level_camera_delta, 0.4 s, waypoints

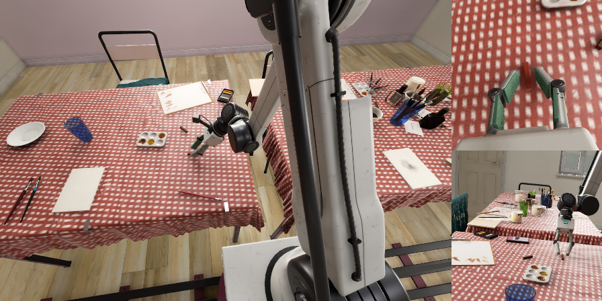R -134 646 478, -66 75 -6, -9 0 100, 28. Camera 670, 0 80 60, 100 0 0

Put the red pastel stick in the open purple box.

R499505499500500500479
